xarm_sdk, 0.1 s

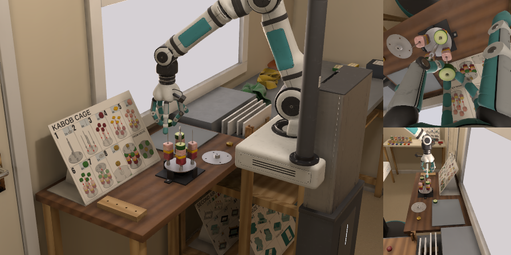R 504 105 1078, 0 0 -100, 97 24 0, 32, tips 0 -23 147, 108 -35 134, 14 19 146, -14 20 147, -104 -34 137. Base. Camera -640 1687 1918, 50 -76 -41, -84 -55 0
arm.set_servo_cartesian([504.1, 105.4, 1077.7, 179.9, -0.1, 103.7])
arm.set_gripper_position(170)
arm.move_thumb(0.0, -23.2, 147.1)
arm.move_index(107.7, -35.0, 133.9)
arm.move_middle(14.3, 19.1, 146.2)
arm.move_ring(-14.3, 19.6, 146.7)
arm.move_little(-104.0, -33.8, 136.9)
base.move(0.0, 0.0, 0.0)

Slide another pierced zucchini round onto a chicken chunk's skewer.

arm.set_servo_cartesian([505.2, 104.9, 1067.6, 179.9, -0.2, 103.7])
arm.set_gripper_position(92)
arm.move_thumb(0.0, -19.5, 145.6)
arm.move_index(108.0, -35.0, 133.8)
arm.move_middle(12.7, 17.2, 145.5)
arm.move_ring(-12.3, 16.0, 145.8)
arm.move_little(-107.4, -34.8, 134.0)
